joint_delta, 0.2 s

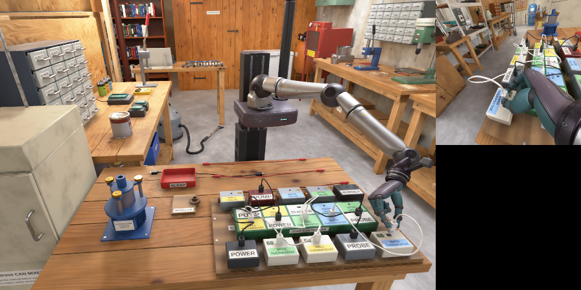R joints -36 87 -29 31 -31 65 159, 786 189 96, 69 -10 -72, -9 -99 5, 5, tips 15 32 124, 16 60 125, 7 45 62, -10 42 56, -22 42 51. Torso joints 774. Base. Camera 1284 -422 670, -88 14 -45, 16 99 -1

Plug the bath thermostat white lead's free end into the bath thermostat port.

R497507494502498495522495t501513496i502486495m500500500r500500500l500500500 B500500500
